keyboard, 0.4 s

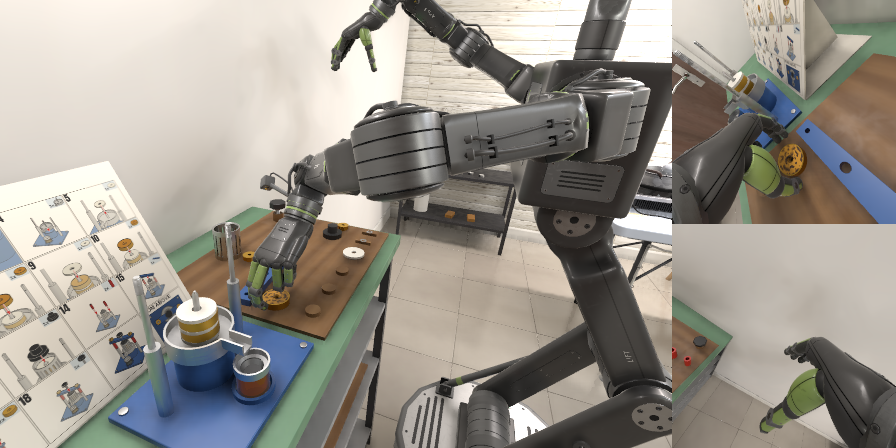R 51 1 1095, 0 100 0, -93 0 37, 96, tips 15 -12 123, 21 106 124, 4 106 125, -13 107 122, -28 104 102. L -97 382 544, 0 100 -1, 52 0 85, 64, tips 15 -7 124, 24 -87 126, 7 -86 126, -10 -40 66, -22 -39 59. Base. Camera 416, 2 41 91, 100 -4 0

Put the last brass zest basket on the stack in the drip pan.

L> f9 x11 thumb 0 -5 0 index 0 4 0 middle 0 7 0
